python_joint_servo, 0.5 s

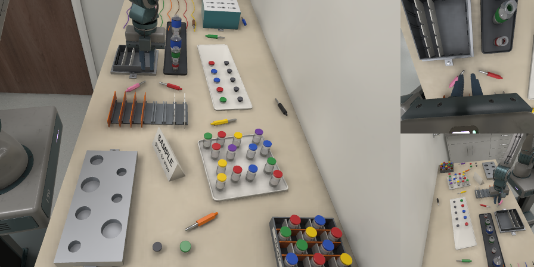R joints -35 26 3 105 -1 49 -42, 449 300 68, -1 1 -100, 98 -17 -1, 16. Torso joints 477. Camera 404 -495 587, 20 66 -72, 97 -22 7
arm.servo_j([-0.603, 0.456, 0.059, 1.830, -0.013, 0.853, -0.730])
arm.gripper.move(0.016)
torso.move(0.477)

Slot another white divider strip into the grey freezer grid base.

arm.servo_j([-0.369, 0.408, -0.015, 1.913, 0.019, 0.819, -1.053])
